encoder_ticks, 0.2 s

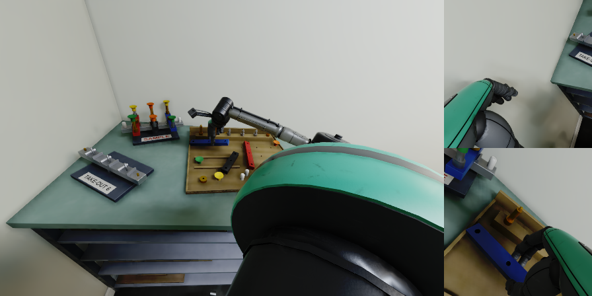R joints -22 75 33 108 48 -76 58, 449 -546 923, 0 0 -100, 70 -72 -1, 26, tips 13 26 124, 22 70 125, 6 64 124, -10 41 58, -21 40 53. L joints 120 52 -67 125 89 -105 71, 389 128 1193, 0 0 -100, -100 0 0, 96, tips 15 12 123, 21 -106 124, 4 -106 125, -13 -107 122, -28 -104 102. Torso joints 236. Base. Head -55 31. Camera 109 -75 1303, 42 -70 -58, -81 -57 11
1800,2904,2419,3278,2591,1187,2708,26,13,26,124,22,70,125,6,64,124,-10,41,58,-21,40,53,3417,2637,1288,3466,3062,855,2853,96,15,12,123,21,-106,124,4,-106,125,-13,-107,122,-28,-104,102,236,0,0,2048,1422,2406

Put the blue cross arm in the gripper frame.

1807,2972,2393,3329,2652,1217,2705,5,16,41,120,22,60,123,6,62,123,-10,41,57,-21,41,51,3414,2638,1285,3461,3058,859,2848,96,15,12,123,21,-106,124,4,-106,125,-13,-107,122,-28,-104,102,235,0,0,2048,1422,2406
